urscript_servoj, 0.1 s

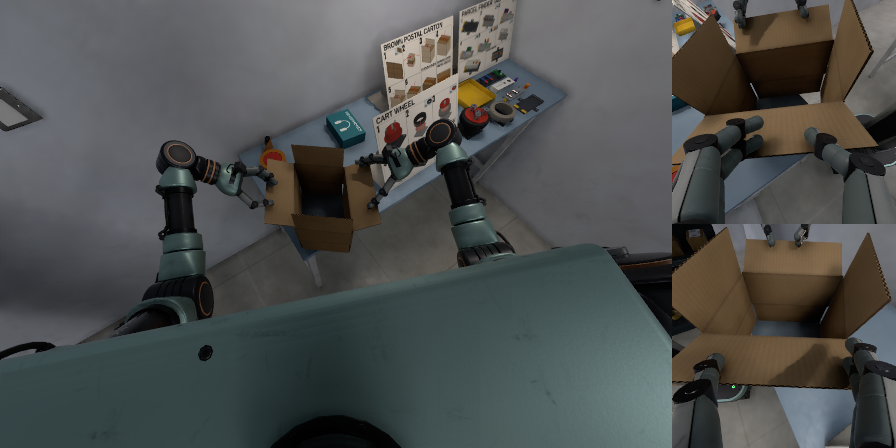R joints 15 19 91 67 -97 10, 505 -181 234, 6 73 -68, 100 -3 6, 126, tips 0 -75 145, 12 74 146, -12 74 147. L joints 23 6 81 54 -104 -4, 526 106 234, -6 -73 -68, -97 20 -14, 44, tips 0 31 146, 12 -30 146, -12 -30 146. Torso joints 894. Base. Camera 114 -12 814, 42 -8 -90, -19 -98 0
servoj([0.2544, 0.3358, 1.5846, 1.1631, -1.6852, 0.1790]) # right
rq_move(0) # right
set_thumb([0.000, -0.075, 0.145]) # right
set_index([0.012, 0.074, 0.146]) # right
set_middle([-0.012, 0.074, 0.147]) # right
servoj([0.4068, 0.1008, 1.4217, 0.9479, -1.8091, -0.0647]) # left
rq_move(165) # left
set_thumb([0.000, 0.031, 0.146]) # left
set_index([0.012, -0.030, 0.146]) # left
set_middle([-0.012, -0.030, 0.146]) # left
set_torso([0.894])
set_base([0.000, 0.000, 0.0000])

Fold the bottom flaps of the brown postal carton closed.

servoj([0.2801, 0.2657, 1.6605, 1.1033, -1.7392, 0.2562]) # right
set_thumb([0.000, -0.076, 0.145]) # right
servoj([0.4159, 0.0292, 1.5014, 0.8949, -1.8572, 0.0097]) # left
rq_move(164) # left
set_thumb([0.000, 0.032, 0.146]) # left
set_base([0.000, 0.000, 0.0001])
